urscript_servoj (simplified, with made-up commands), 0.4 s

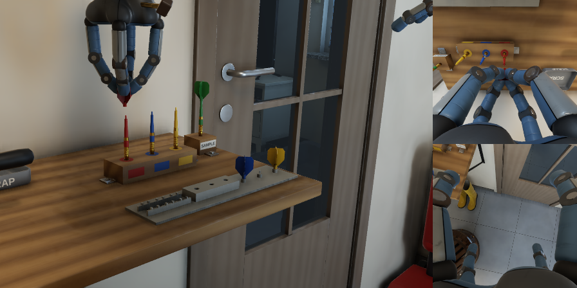R joints 39 -8 -13 117 30 -85 78, 591 -309 250, 56 31 -77, -5 -91 -40, 195, tips 0 -110 179, 109 0 179, 0 109 179, -109 0 179. L joints 32 29 -42 75 19 -97 -15, 720 292 174, 0 0 -100, -91 42 0, 2, tips 0 11 178, 11 0 178, 0 -11 178, -11 0 178. Torso joints 741. Base. Camera -262 566 363, 87 -41 -28, -41 -91 4
right: servoj([0.6773, -0.1426, -0.2310, 2.0505, 0.5216, -1.4829, 1.3652])
right: rq_move(0)
right: set_thumb([0.000, -0.110, 0.179])
right: set_index([0.109, 0.000, 0.179])
right: set_middle([0.000, 0.109, 0.179])
right: set_ring([-0.109, 0.000, 0.179])
left: servoj([0.5506, 0.5096, -0.7316, 1.3172, 0.3374, -1.6959, -0.2678])
left: rq_move(252)
left: set_thumb([0.000, 0.011, 0.178])
left: set_index([0.011, 0.000, 0.178])
left: set_middle([0.000, -0.011, 0.178])
left: set_ring([-0.011, 0.000, 0.178])
set_torso([0.741])
set_base([0.000, 0.000, 0.0000])

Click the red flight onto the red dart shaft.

right: servoj([0.6772, -0.1420, -0.2311, 2.0495, 0.5216, -1.4827, 1.3654])
left: servoj([0.5457, 0.5101, -0.7331, 1.3054, 0.3348, -1.6888, -0.2668])
left: rq_move(255)
left: set_thumb([0.000, -0.007, 0.166])
left: set_index([-0.015, 0.000, 0.159])
left: set_middle([0.000, 0.017, 0.158])
left: set_ring([0.016, 0.000, 0.159])
set_base([0.000, 0.000, 0.0002])
